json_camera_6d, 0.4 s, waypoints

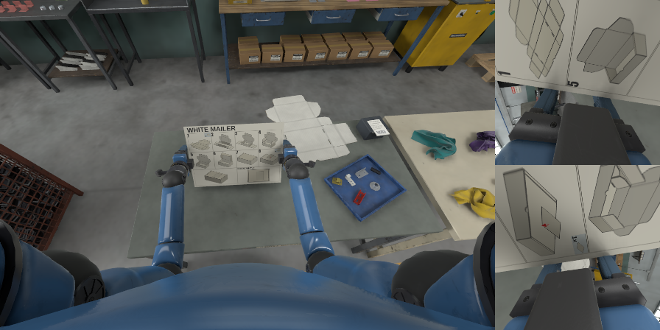R 171 -73 925, -6 -47 88, -3 -88 -47, 66. L -277 -48 908, -6 -47 88, 3 88 47, 66. Base. Head 0 58. Camera 915, 0 -53 -85
{"right": {"position": [0.171, -0.073, 0.925], "rotation": [-0.997, 0.059, -0.042, -0.033, -0.883, -0.468], "gripper": 0.066}, "left": {"position": [-0.277, -0.048, 0.908], "rotation": [0.998, -0.057, 0.041, 0.031, 0.882, 0.470], "gripper": 0.066}, "base": [0.000, 0.000, 0.000], "head": [0.001, 1.013]}

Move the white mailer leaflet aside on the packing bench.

{"right": {"position": [0.162, -0.074, 0.925], "rotation": [-0.997, 0.060, -0.041, -0.034, -0.883, -0.468], "gripper": 0.066}, "left": {"position": [-0.269, -0.048, 0.908], "rotation": [0.998, -0.056, 0.035, 0.033, 0.882, 0.470], "gripper": 0.066}, "base": [0.014, 0.006, 0.015], "head": [0.001, 1.013]}
